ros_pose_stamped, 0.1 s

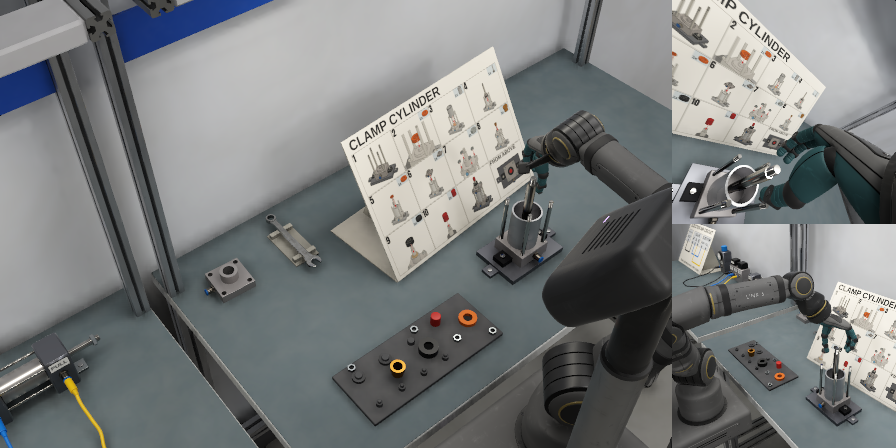R 381 -233 207, 0 -3 -100, 87 -50 2, 41, tips 12 13 105, 20 67 106, 5 67 105. Base. Camera -277 667 1220, 56 -39 -72, -60 -80 -3
pose: {position: {x: 0.3805, y: -0.2331, z: 0.2072}, orientation: {x: 0.866, y: 0.500, z: -0.006, w: 0.013}}
gripper: {position: 0.0412}
thumb: {thumb_x: 0.0125, thumb_y: 0.0128, thumb_z: 0.1050}
index: {index_x: 0.0199, index_y: 0.0665, index_z: 0.1057}
middle: {middle_x: 0.0052, middle_y: 0.0666, middle_z: 0.1055}
base: {forward: 0.0000, left: 0.0000, turn_left: 0.000}

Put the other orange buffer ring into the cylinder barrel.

pose: {position: {x: 0.3721, y: -0.2082, z: 0.2304}, orientation: {x: 0.889, y: 0.457, z: -0.004, w: 0.011}}
gripper: {position: 0.0436}
thumb: {thumb_x: 0.0126, thumb_y: 0.0114, thumb_z: 0.1050}
index: {index_x: 0.0199, index_y: 0.0675, index_z: 0.1057}
middle: {middle_x: 0.0051, middle_y: 0.0676, middle_z: 0.1054}
